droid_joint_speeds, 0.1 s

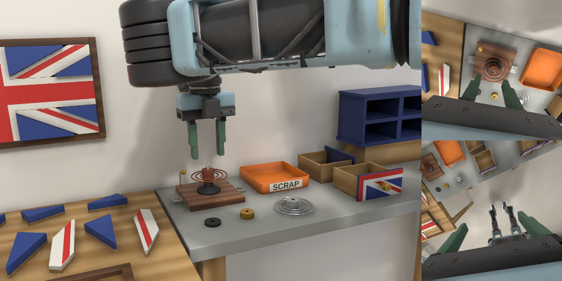R joints 131 0 -66 90 -72 113 -83, 362 59 376, 0 0 -100, 0 -100 0, 110. L joints 107 47 -85 69 86 -89 31, 598 389 106, 0 -1 -100, 16 -99 1, 46. Torso joints 433. Camera -129 503 317, 96 -16 -25, -17 -98 -4

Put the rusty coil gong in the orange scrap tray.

[0.00, 0.00, 0.00, -0.01, 0.00, 0.00, 0.00, 0.00, -0.21, -0.04, 0.00, -0.07, -0.07, 0.19, -0.03, 0.59, 0.000]
